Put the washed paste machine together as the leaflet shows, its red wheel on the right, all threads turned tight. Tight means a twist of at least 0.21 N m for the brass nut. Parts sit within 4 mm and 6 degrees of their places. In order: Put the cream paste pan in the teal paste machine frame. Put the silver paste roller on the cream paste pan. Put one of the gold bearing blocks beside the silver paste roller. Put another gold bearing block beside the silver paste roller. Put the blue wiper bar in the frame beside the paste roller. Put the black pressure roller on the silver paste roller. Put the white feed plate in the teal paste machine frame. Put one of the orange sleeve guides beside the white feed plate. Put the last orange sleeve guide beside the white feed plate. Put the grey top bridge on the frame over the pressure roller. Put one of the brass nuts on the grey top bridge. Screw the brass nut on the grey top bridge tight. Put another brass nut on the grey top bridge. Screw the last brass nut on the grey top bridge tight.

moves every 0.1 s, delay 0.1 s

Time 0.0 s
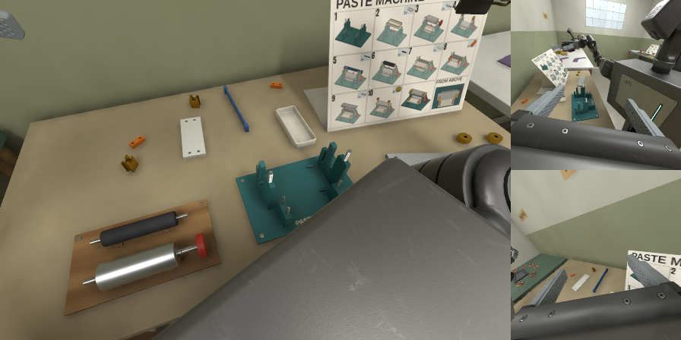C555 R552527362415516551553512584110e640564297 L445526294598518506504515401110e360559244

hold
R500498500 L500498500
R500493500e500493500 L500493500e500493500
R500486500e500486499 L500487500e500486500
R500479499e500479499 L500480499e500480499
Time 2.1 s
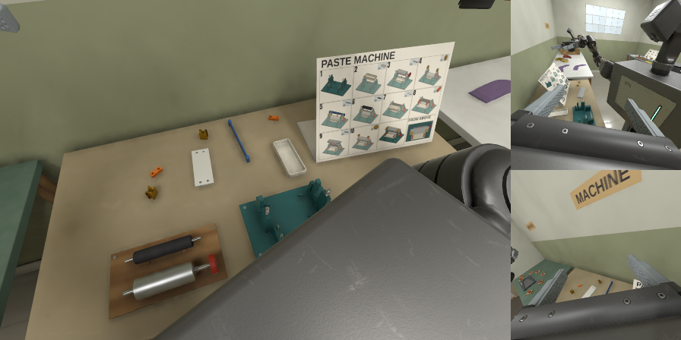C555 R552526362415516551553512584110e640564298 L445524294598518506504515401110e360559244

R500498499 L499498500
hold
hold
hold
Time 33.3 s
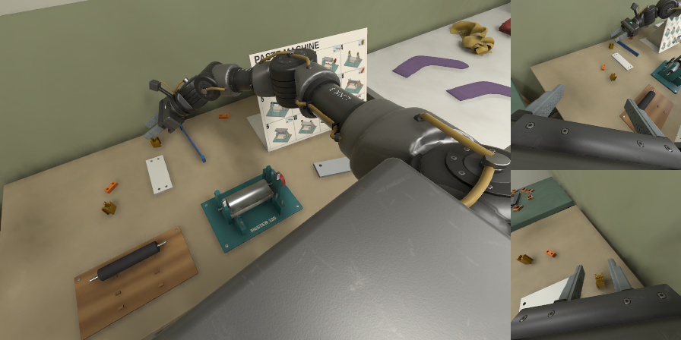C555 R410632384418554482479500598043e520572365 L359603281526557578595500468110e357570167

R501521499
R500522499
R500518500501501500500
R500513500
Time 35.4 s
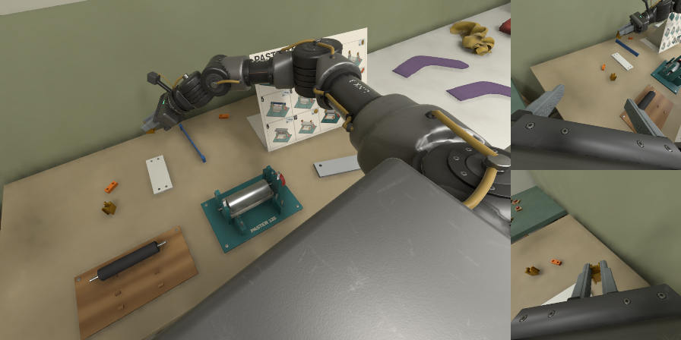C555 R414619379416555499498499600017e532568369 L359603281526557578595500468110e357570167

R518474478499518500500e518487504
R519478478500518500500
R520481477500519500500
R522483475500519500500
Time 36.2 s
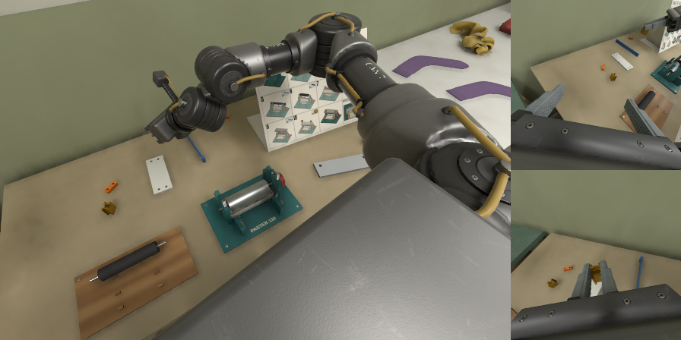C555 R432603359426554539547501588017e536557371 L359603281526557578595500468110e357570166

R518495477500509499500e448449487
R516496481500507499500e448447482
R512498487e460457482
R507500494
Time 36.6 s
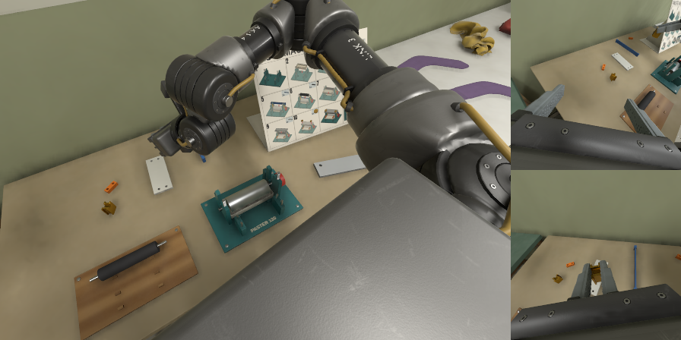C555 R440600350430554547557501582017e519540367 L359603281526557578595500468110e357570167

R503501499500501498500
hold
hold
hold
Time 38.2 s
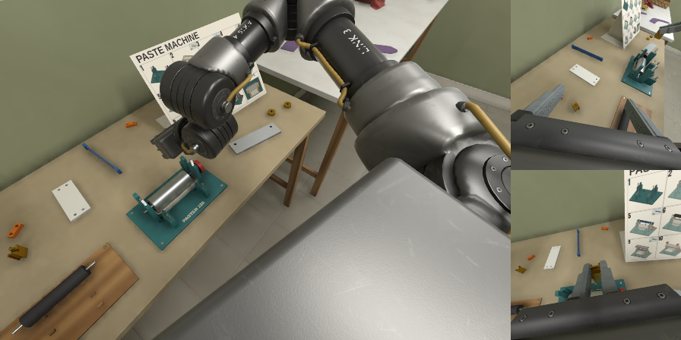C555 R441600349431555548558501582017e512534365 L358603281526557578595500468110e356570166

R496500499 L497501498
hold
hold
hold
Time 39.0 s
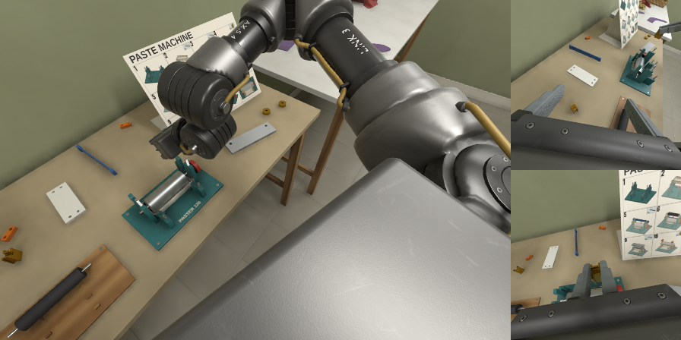C555 R441600349432555548558500582017e514534364 L358603281526557578595500468110e357570167

R509516504500501500500e502501501
R511526505500502500500e497505500
R510532505500502500500e494514502
R506530503e498520504
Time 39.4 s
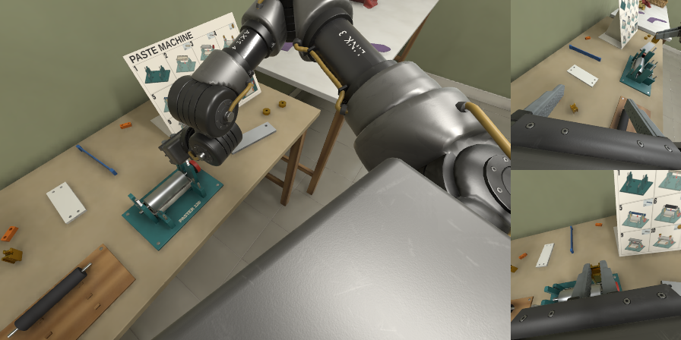C555 R444608351433555550559500580017e513535364 L358603281526557578595500468110e357570167

R502522501500501500500e503523504
R501512501e504515504
hold
hold
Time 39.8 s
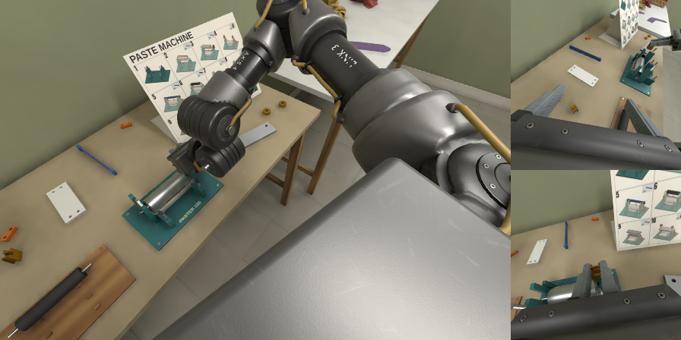C555 R445616351433555551561500580017e514543365 L358603281526557578595500468110e357570166

hold
hold
hold
hold
R501500499
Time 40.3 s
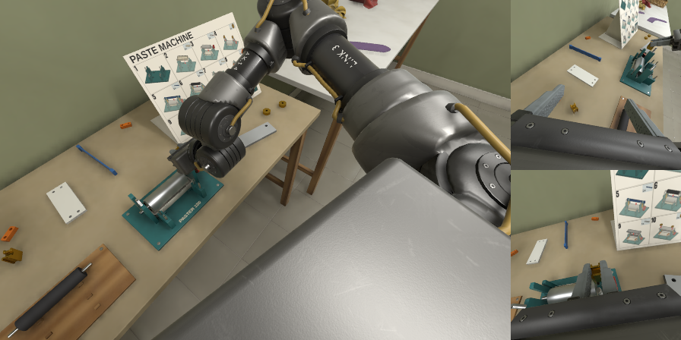C555 R445616351433555551560500580017e514543366 L358603281526557578595500468110e357570167

R500501498
R499503498
R500504499501500500500
R501504500
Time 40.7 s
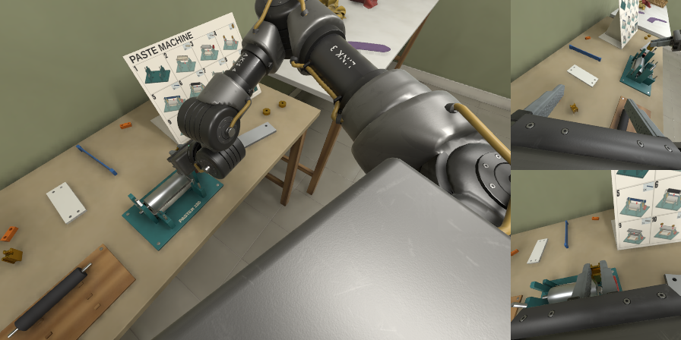C555 R445616351433555550560500580017e513543365 L358603281526557578595500468110e357570167

R500504500
R500505500
R500505500
R501505500
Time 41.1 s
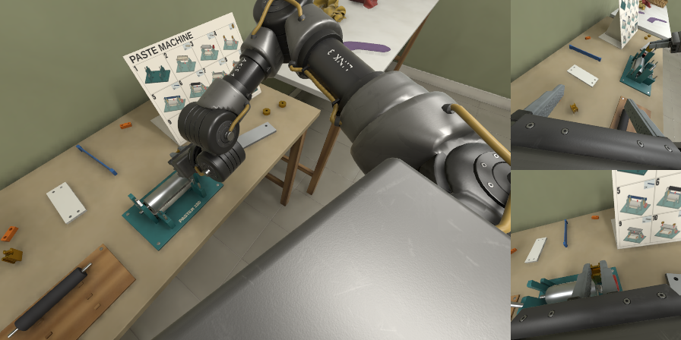C555 R445618350433554551560499580017e513545365 L358603281526557578595500468110e357570167

R500505500
R500505500
R500505499
R501505499
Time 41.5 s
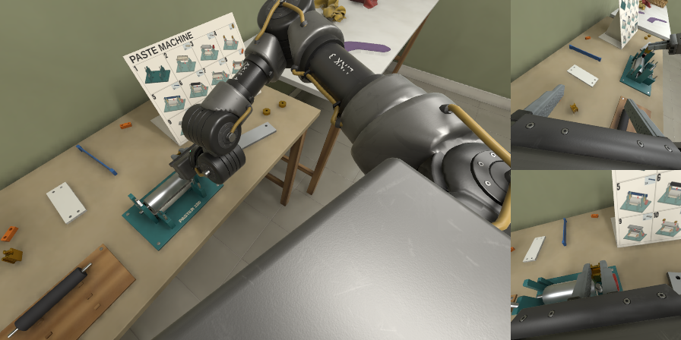C555 R445621351433554551560499580017e515548366 L358603281526557578595500468110e357570167

R501505500
R500505500
R500505500
R500505499e510510504
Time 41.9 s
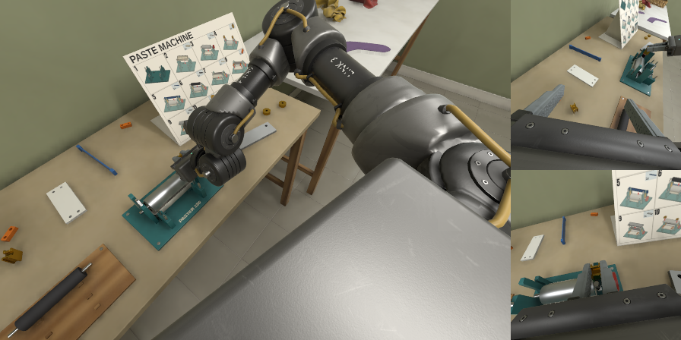C555 R445623351433554551560499580017e517551367 L358603281526557578595500468110e357570167

R501505499e511510504
R501505500e509506503
R500505500
R500505499
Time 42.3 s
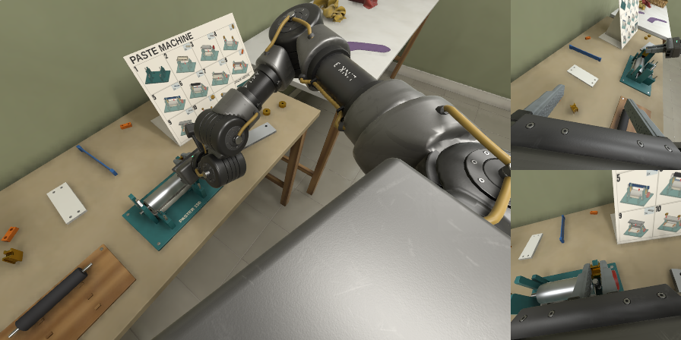C555 R445626351433554551561499580017e520554368 L358604281526557578595500468110e357570167

R500504499
R500505499e505502502
R500505500e505502502
R501505500e502500501
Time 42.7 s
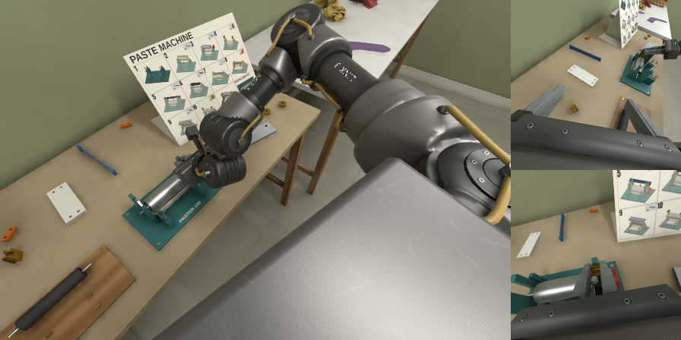C555 R445628351433554551560499580017e522555368 L358604281526557578595500468110e357570167

R500504500e499496500
R500505499e497496500
R500505499e496496499
R500504500e496496499
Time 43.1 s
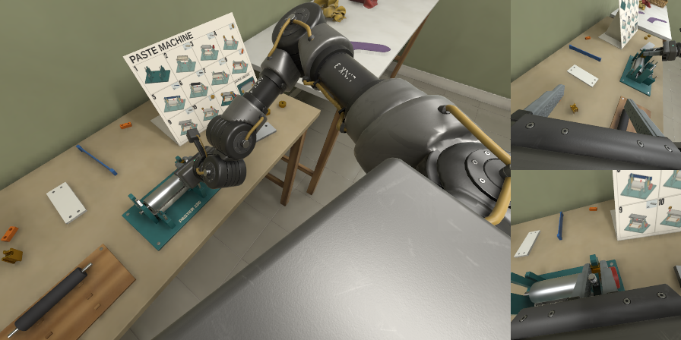C555 R445630351433554551560499580017e522554368 L358603281526557578595500468110e357570167

Re498497500
hold
hold
R500501500500500500510 L496504504499497500476
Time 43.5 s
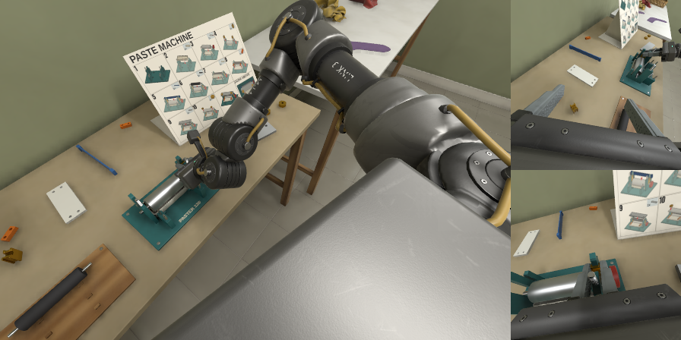C555 R445631351433554551560499580017e521553368 L358603281526557578595500468110e357570167

R500500499500500500507 L493508509498494501460
R500493499e507510502 L491512511497490501460
R500483500499500500500e509512502 L491513511496487501460
R502475502e498501499 L493513508495486501460
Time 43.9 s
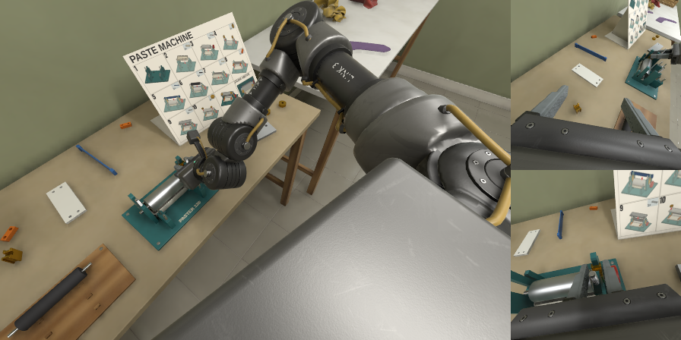C555 R445630350433554551560499580024e522555368 L356606283520559578597500476090e357572169

R502471503 L494511507495486501467
R506466508501502500500e475460491 L493512506495485501500
R512459517500504500500e484438493 L492514507494483500500
R521459527500506499500e510443498 L494515507494483500500
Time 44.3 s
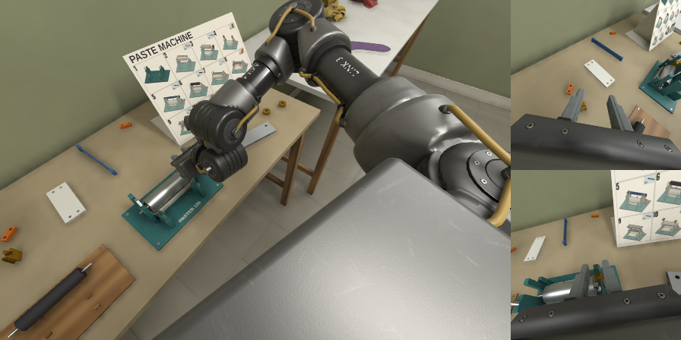C555 R446619351433554551560500580024e518549367 L353611287503565576600500496043e356575173

R529465536500508499500e537459504 L496515507494483500500
R535473542499509499500e556479509 L496515507494482500500
R537481543499509499500e564496510 L496517506493482499500
R538488543499509499500e567509508 L495520505494483499500
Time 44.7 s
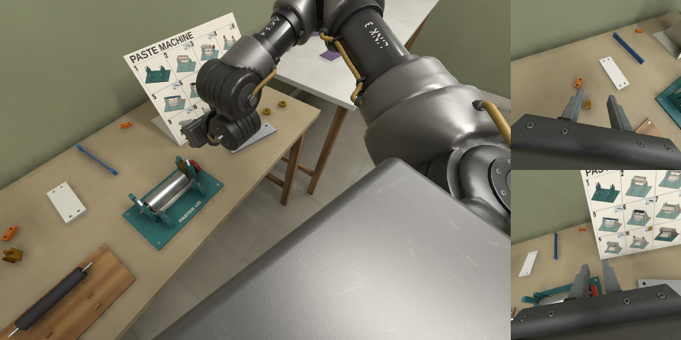C555 R457604365439555557568500573024e531531369 L350618289486571569598500521043e355579181

R538493544499509499500 L495525504495485499500
R538497544499509499500 L497526503496489499500
R539499545499509500500 L499524502497493499500
R538501544500508500500 L500517500
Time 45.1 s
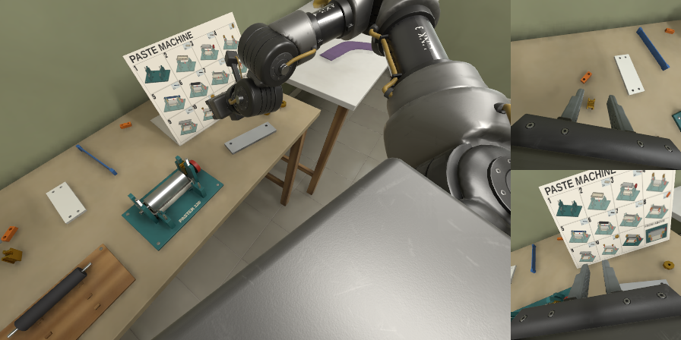C555 R472600382448557563577500564024e558536371 L349627291474576559591500541043e356584190

R539503545500508500500e552514488 L500509499
R537504542500506500500
R535505540500505500500
R530505534500503500500
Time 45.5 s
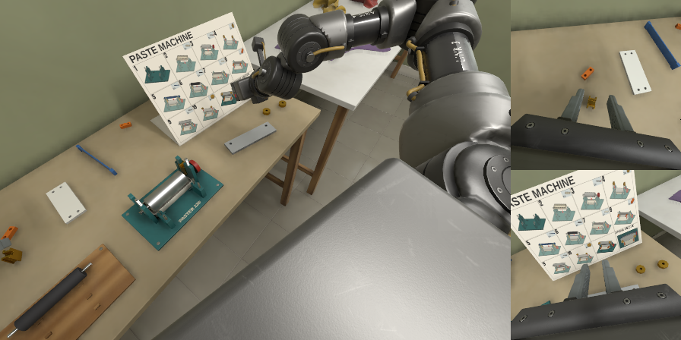C555 R488601401455557568583500555024e580542366 L349632291472577558590500543043e356586191

R522505525
R513502515
R505501506
hold
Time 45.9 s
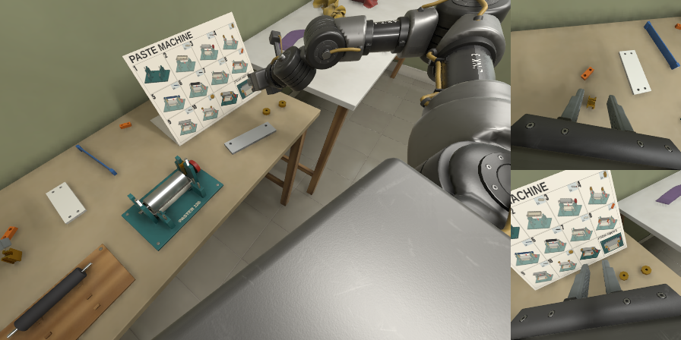C555 R497603412457558569585500553024e590546362 L348632291472577558590500543043e356586191

hold
hold
L500507500
L500514500500500500483
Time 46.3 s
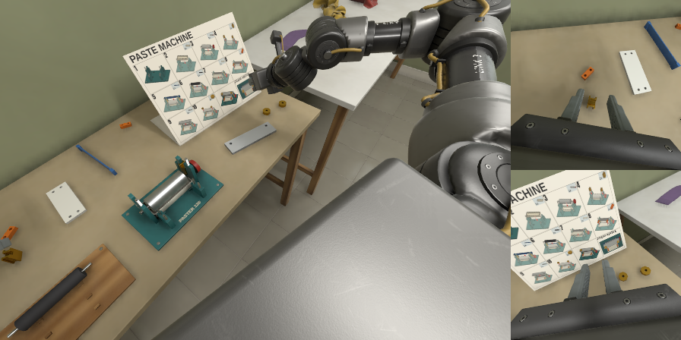C555 R497603412457557569585500553024e591547362 L349632291473577558590500543043e356586191

L500521500
R500499500 L500523500
L500520500
L500513499501500501500
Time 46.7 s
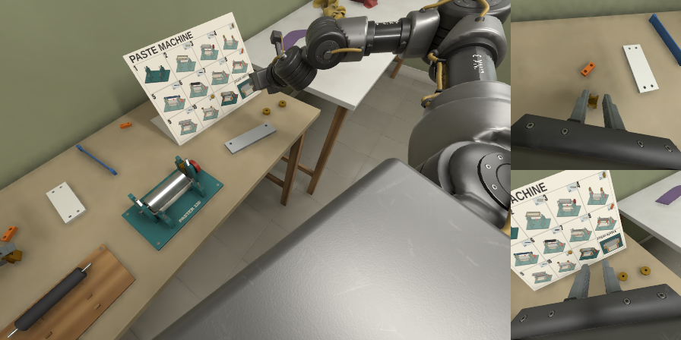C555 R497603412457557569585500553024e591547362 L349639291473577558590500543026e358590189

L501507499
hold
hold
L500500500500500500474
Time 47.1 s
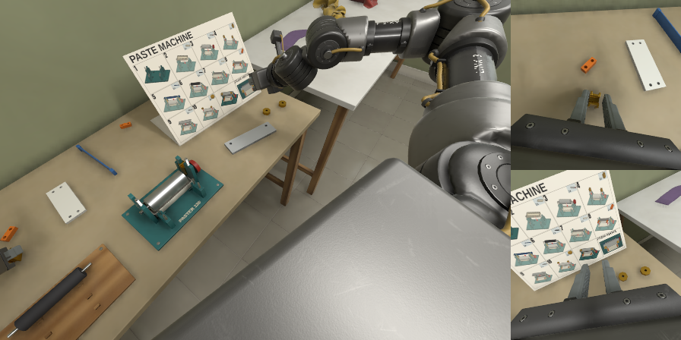C555 R497603412457557569585500553024e591547362 L349643291472576558590500543026e359592188

hold
hold
hold
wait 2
L500490500
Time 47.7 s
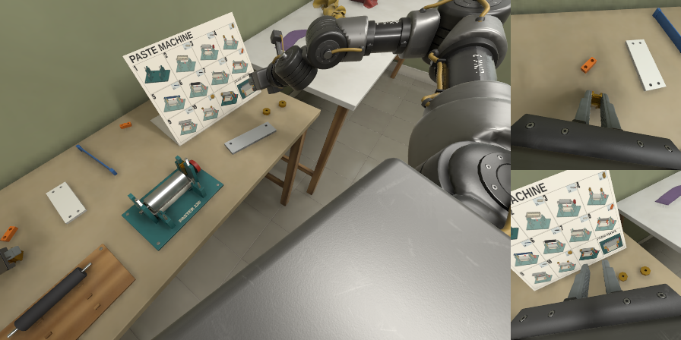C555 R497603412457557569585500553024e591547362 L349643291472576558590500543017e359592188

L502480501
L511469505500498500500
L522465509500497499500
L533466513499495499500e490478543
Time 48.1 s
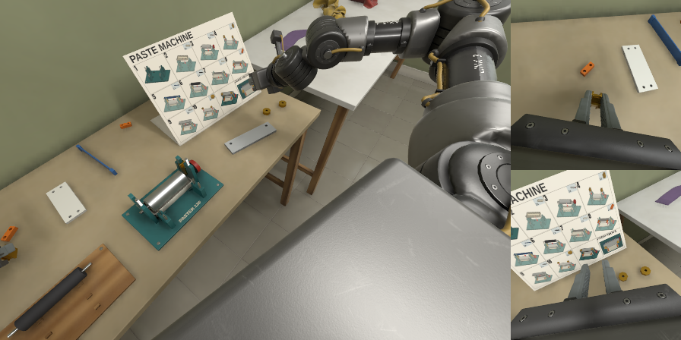C555 R498603412457557569585500553024e591547362 L350636292472576558590500544017e358589191

L540471515499493500500e489468555
L538477516499492501500e490460560
L534483514500493500500e494447558
L533486513499493500500e497433561
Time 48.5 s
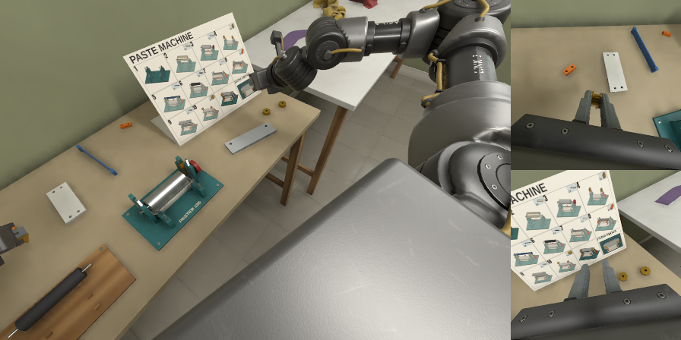C555 R497604412457557569585500553024e590547362 L365625297467576555586500551017e354578210

L535487513499493499500e509421569
L538486514499492500500e525419580
L541488514499490500500e543424584
L546486517499489500500e562428586
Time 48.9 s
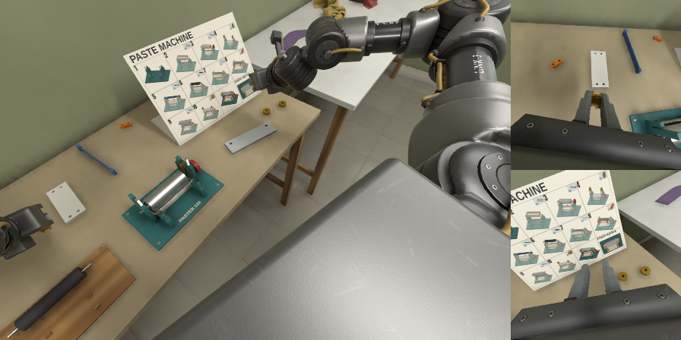C555 R498603412457558569585500553024e591547362 L379619303462577552581499559017e357549237

L548489517499489500500e574440577
L550489518499489500500e583448566
R500499499 L551492518499490500500e586456553
L551494518500491500500e587463540
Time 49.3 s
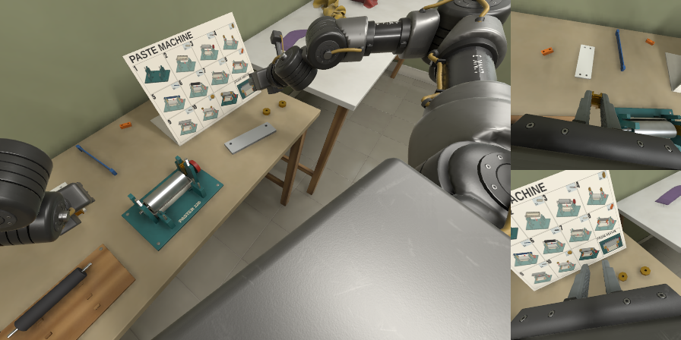C555 R497604412457557569585500553024e590547362 L395615309455577546572500569017e385524268

L549497517500492500500e581472529
L544500516500494500500e569483520
L533505512500496499500e547495513
L520510507500498499500e525507510
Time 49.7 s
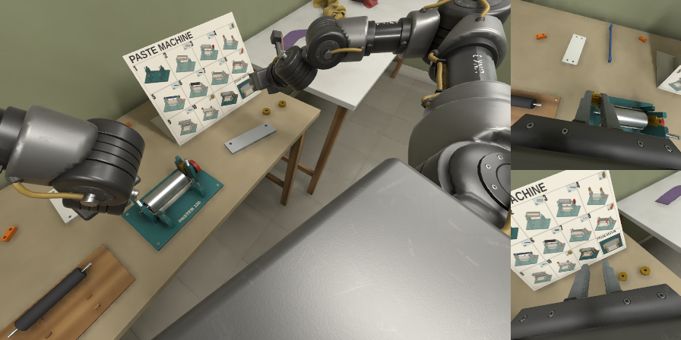C555 R497603412457557569585500553024e590547362 L417613317449577539562501578017e417512282

L508510503
L502505501
hold
hold
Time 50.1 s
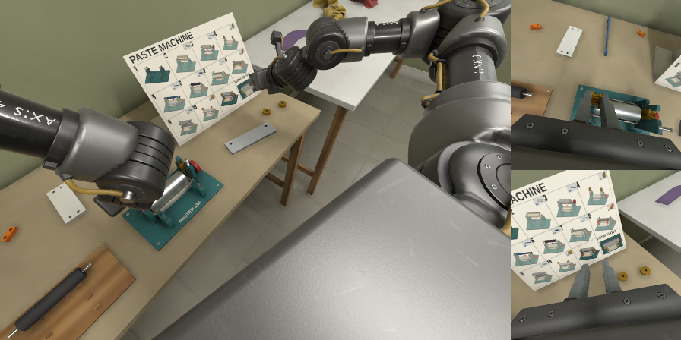C555 R498604412457557569585500553024e591547362 L423617320449577538560500580017e424515285

hold
hold
hold
L499501499500499501500
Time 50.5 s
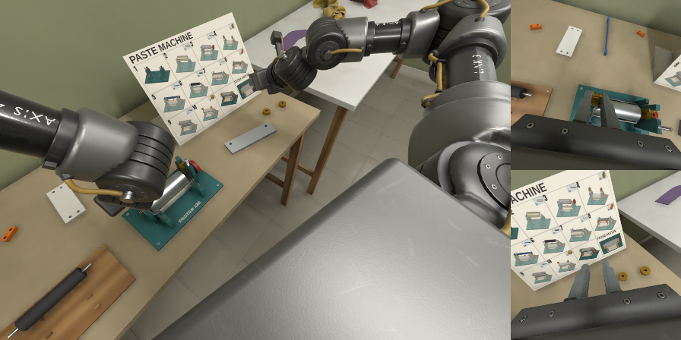C555 R497604412457557569585500553024e590547362 L423617320449577539561500580017e424514285

L499502499501499501500
L499503499
L499504499
L500504499
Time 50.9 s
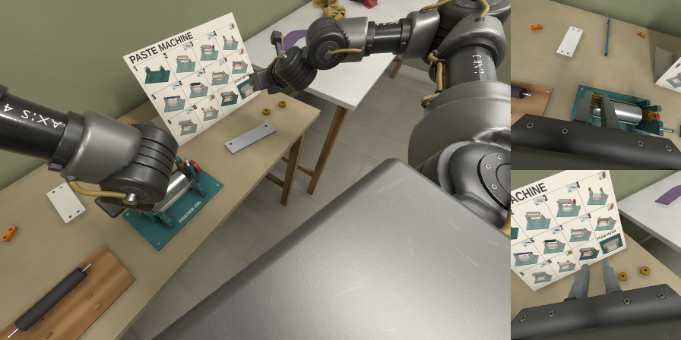C555 R497604412457557569585500553024e590547362 L423617319448576539560500580017e425515285

L500505500
L500505500
L500506499
L500505499
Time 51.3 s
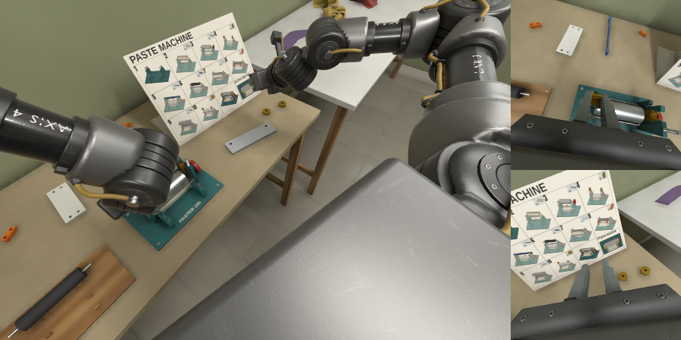C555 R497604412457557569585500553024e591547362 L423619319448576539560500580017e425517286

L500505500
L500505500
L500506500
L500505500
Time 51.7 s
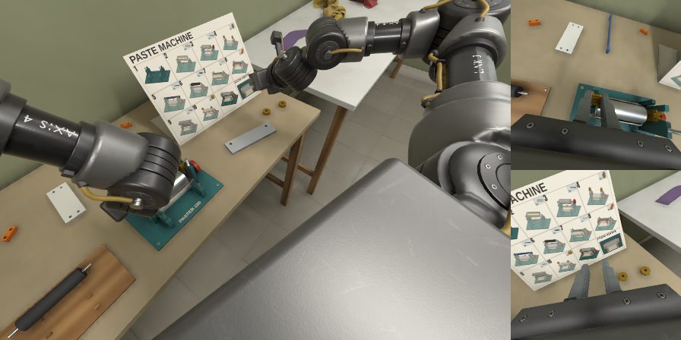C555 R497604412457557569585500553024e591547362 L423622319448576539560500580017e425519287

L500505499
L500505499
L500506500
L500506500
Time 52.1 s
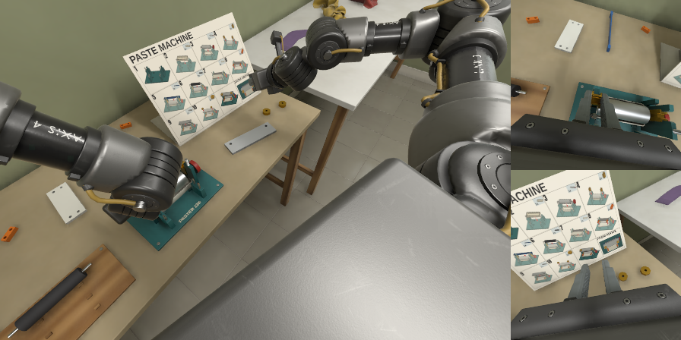C555 R497604412457557569585500553024e591547362 L423624319448576539560500580017e425521288

L500505500
L500505499
L500505499
L500506499
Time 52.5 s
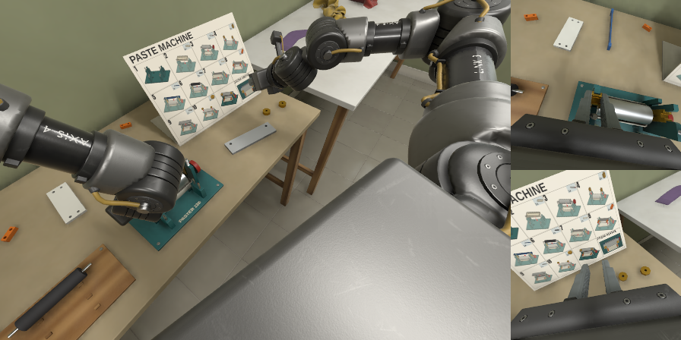C555 R497604412457557569585500553024e590547362 L423627319448576539560500580017e425524289

L500505500
L500505500
L500505500
L500506499
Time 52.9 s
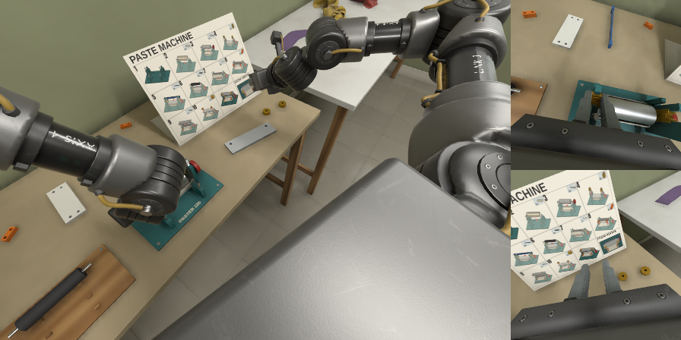C555 R497604412457557569585500553024e591547362 L423629319448576539560500580017e426526289

L500506500
L500505500
L500503500
hold
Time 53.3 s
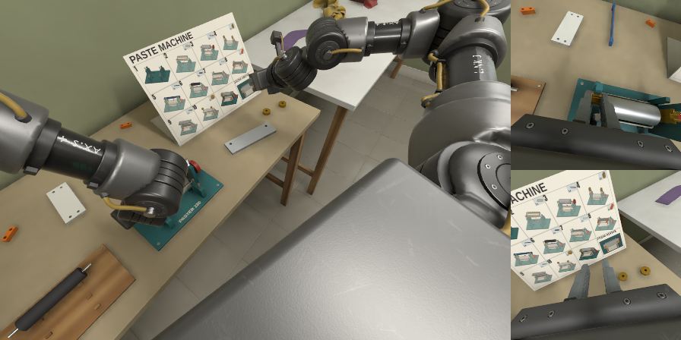C555 R497604412457557569585500553024e591547362 L423631319448576539560500580017e426528290

hold
L500500499500500500510
L500500499500500500507
hold
hold
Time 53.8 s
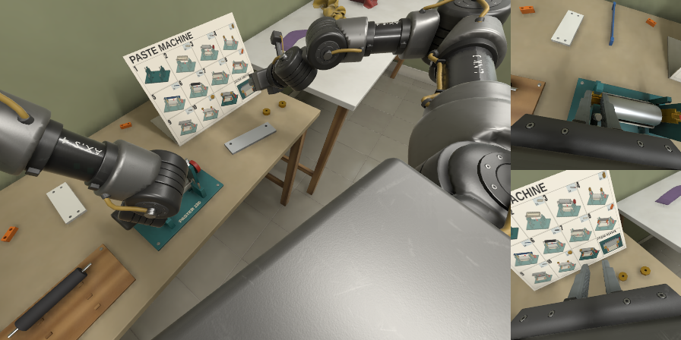C555 R497604412457557569585500553024e590547362 L423632319448576539560500580019e426529290

L500500500
L500495500
L500486500
L498477502e499478493
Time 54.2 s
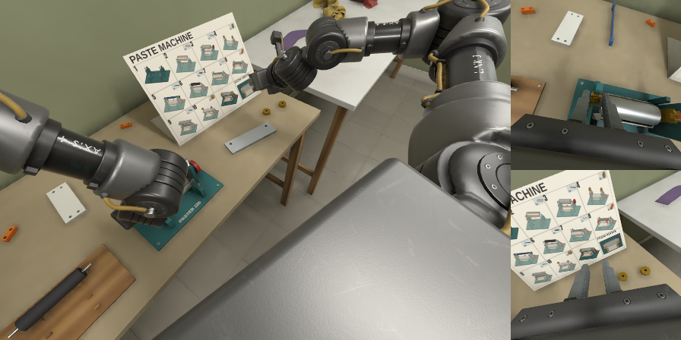C555 R497604412457557569585500553024e591547362 L423631319448576539560500580024e426528290

L495470505
L487468513499499499500
L476470523498498497508
L466478532497498496500
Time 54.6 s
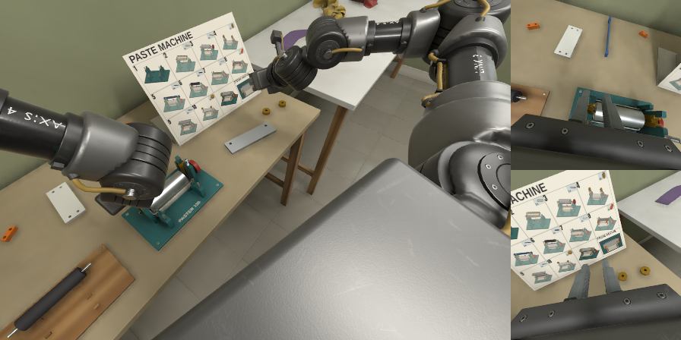C555 R497603412457557569585500553024e590547362 L419618323448577538559500581024e422518286

L461487536497499495512e458504487
L460497537497498495500e462515491
L462506537497498495500e469525496
L463515537497498495500e478532501
